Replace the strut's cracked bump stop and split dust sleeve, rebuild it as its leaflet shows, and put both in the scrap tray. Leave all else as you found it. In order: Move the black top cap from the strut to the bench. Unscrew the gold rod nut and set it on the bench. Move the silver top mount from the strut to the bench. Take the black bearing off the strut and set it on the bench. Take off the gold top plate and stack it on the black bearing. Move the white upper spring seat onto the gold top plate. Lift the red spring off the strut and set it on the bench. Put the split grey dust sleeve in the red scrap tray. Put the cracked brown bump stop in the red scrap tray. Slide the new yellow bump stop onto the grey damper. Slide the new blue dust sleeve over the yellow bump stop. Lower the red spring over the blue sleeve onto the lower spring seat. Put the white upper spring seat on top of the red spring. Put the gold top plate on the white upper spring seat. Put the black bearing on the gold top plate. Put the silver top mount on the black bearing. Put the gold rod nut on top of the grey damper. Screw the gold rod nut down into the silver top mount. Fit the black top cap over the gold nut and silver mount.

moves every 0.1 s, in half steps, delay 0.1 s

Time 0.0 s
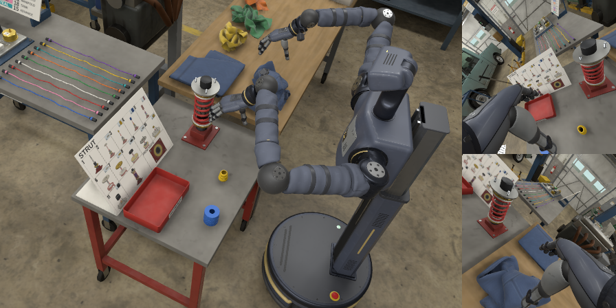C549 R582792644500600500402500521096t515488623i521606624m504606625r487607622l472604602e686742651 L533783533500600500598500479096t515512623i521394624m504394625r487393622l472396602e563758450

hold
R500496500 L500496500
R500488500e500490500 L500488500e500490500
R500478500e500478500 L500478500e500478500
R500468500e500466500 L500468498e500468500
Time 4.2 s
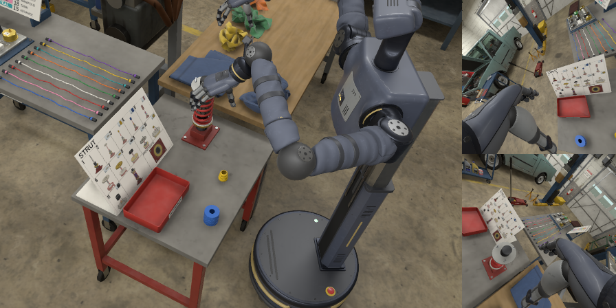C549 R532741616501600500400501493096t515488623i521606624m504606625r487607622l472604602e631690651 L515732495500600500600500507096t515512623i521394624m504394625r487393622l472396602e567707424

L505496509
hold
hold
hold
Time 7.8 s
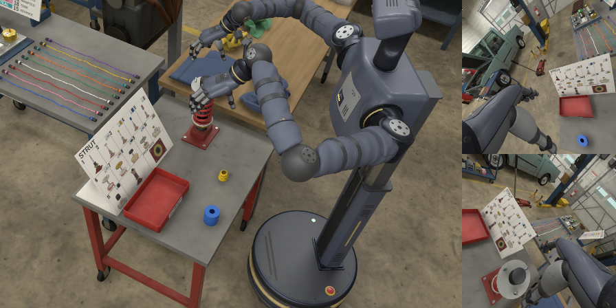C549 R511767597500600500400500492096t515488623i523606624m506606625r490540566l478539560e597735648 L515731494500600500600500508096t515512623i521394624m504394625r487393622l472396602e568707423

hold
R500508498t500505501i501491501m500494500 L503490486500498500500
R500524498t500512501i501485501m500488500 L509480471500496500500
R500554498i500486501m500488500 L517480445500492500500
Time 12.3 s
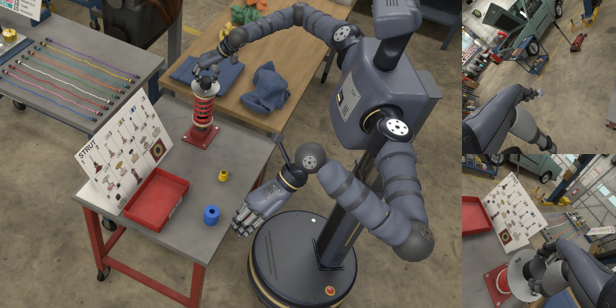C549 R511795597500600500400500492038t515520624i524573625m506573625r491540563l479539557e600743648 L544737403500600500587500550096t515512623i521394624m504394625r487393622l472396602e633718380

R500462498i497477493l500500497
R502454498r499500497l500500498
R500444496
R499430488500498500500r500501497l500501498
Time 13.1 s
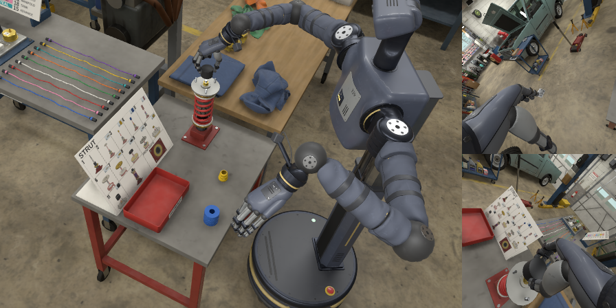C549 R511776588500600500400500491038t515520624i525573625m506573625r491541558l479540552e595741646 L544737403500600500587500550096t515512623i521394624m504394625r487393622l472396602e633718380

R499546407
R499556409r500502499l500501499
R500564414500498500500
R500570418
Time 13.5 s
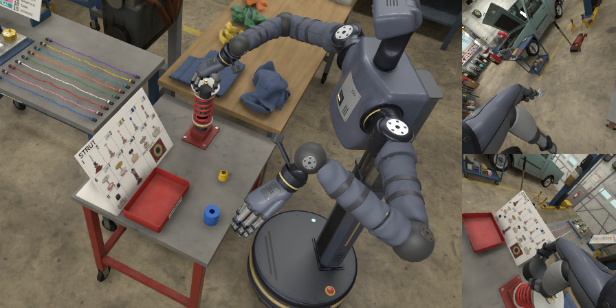C549 R511786568500600500400500490038t515520624i525573625m506573625r490542556l478542551e585749637 L544737403500600500587500550096t515512623i521394624m504394625r487393622l472396602e633718380

R499576424
R499582432500498502500
R500588440e488544455
R501594446500498500500
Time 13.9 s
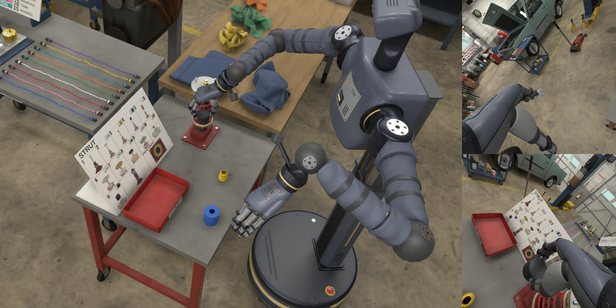C549 R511804552500600500401500489038t515520624i525573625m506573625r490543556l478542551e579761625 L544737403500600500587500550096t515512623i521394624m504394625r487393622l472396602e633718380

R501596454
R500600462
R499602470500498502500
R501604474
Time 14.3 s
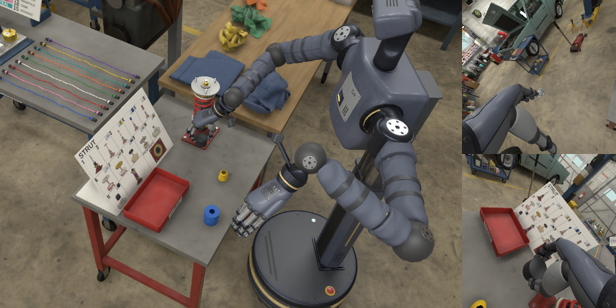C549 R510825543500600500401500488038t515520624i525573625m506573625r490543556l478542551e579771615 L544737403500600500587500550096t515512623i521394624m504394625r487393622l472396602e633718380

R500606480e510534463
R499606486500498500500e510530463
R499602492e512530463
R500596496e514528463
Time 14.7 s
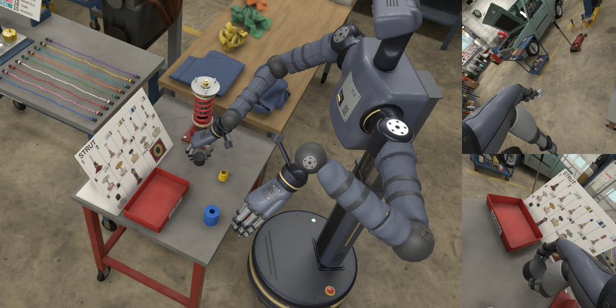C549 R510848538500600501401500486038t515520624i525573625m506573625r490543556l478542551e581778606 L544737403500600500587500550096t515512623i521394624m504394625r487393622l472396602e633718380

R500582500e511522467
R502564502
R500544502
R500528500
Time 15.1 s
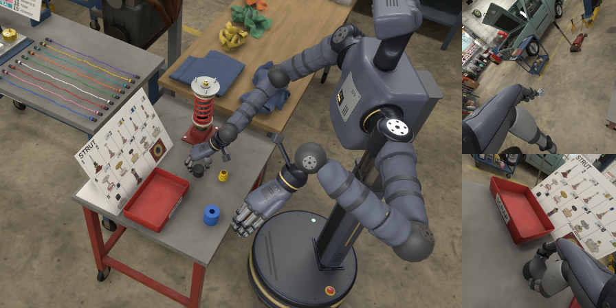C549 R511865538500600500401500486038t515520624i525573625m506573625r490543556l478542551e583784598 L544737403500600500587500550096t515512623i521394624m504394625r487393622l472396602e633718380

R500516502
hold
hold
R500500500t503532490i497482496m500484495
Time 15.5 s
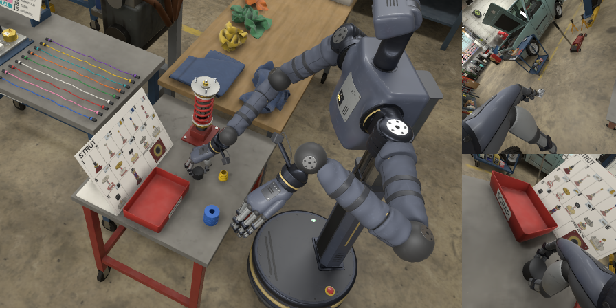C549 R511868538500600500401500486038t515520624i525573625m506573625r490543556l478542551e584785596 L544737403500600500587500550096t515512623i521394624m504394625r487393622l472396602e633718380

Rt501511498i499494499m500494499
R500500500500498500500t500499500i500501500m500501500
Rt500498500i500502500m500502500
Rt500498500i500503500m500503500
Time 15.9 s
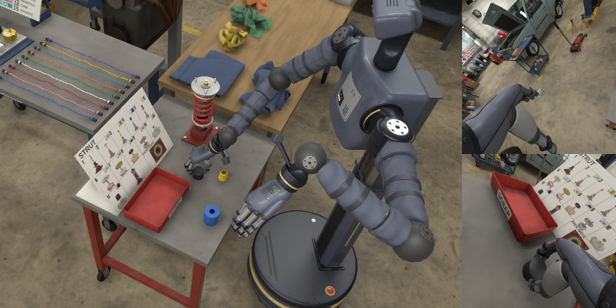C549 R511868538500600500401500486042t515518624i524574626m506574625r490543556l478542551e584785596 L544737403500600500587500550096t515512623i521394624m504394625r487393622l472396602e633718380

Rt500497500i500504500m500504500
Rt500489500i500511500m500511500r500498504l500498504
Rt500491500i500508500m500508500r500499504l500499503
Rt500495500r500498507l501498506
Ri499500500r500500504l500500503
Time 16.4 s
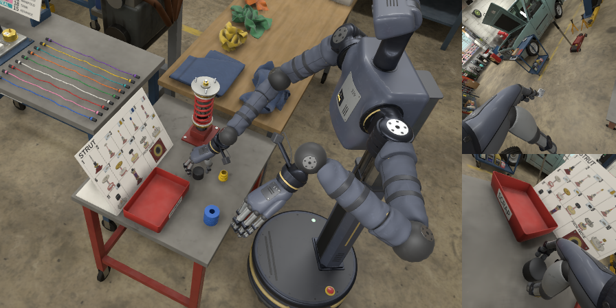C549 R511868538500600500401500485060t515509625i524584626m506584625r490542559l478541554e584785596 L544737403500600500587500550096t515512623i521394624m504394625r487393622l472396602e633718380

R500496500r500500504l500500503
R500480500t500501500r500500502l500500502
R498458500500504500500r500500502
R498430502500522500500
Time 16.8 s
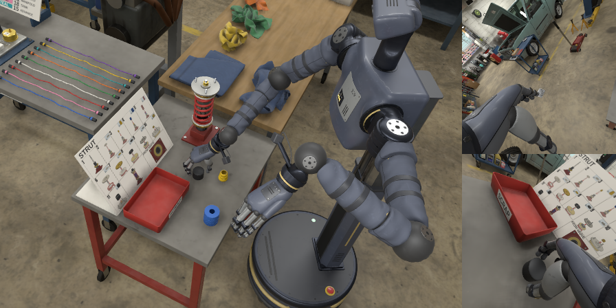C549 R511866538500600500401500485061t515509624i524584626m506585625r490541564l478540557e584784597 L544737403500600500587500550096t515512623i521394624m504394625r487393622l472396602e633718380

R500408502500540500500r500499501l501500501e497494512
R502396502500550500500r500499501e492494501
R501392506500556500500e489494491
R501392508500558500500r500500501l500499501e484494480
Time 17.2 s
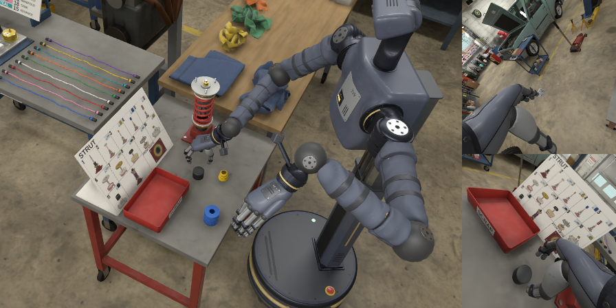C549 R510847538499600500401499511060t515509624i523584626m506585625r490540565l479540559e583783600 L544737403500600500587500550096t515512623i521394624m504394625r487393622l472396602e633718380

R501392510500556500500e477492472
R501392514500556498500
R500398520502556498500
R500422516502542498500
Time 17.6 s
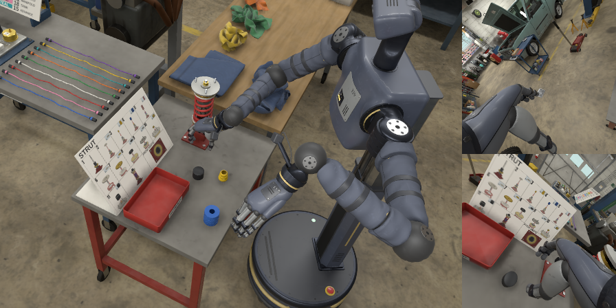C549 R511824541499600499414500551060t515509624i523584626m506585625r490540566l479539560e579781595 L544737403500600500587500550096t515512623i521394624m504394625r487393622l472396602e633718380

R501448512500528498500
R501462512500522500500
R499464512500520500500e480484494
R498460504500518500500e446436523
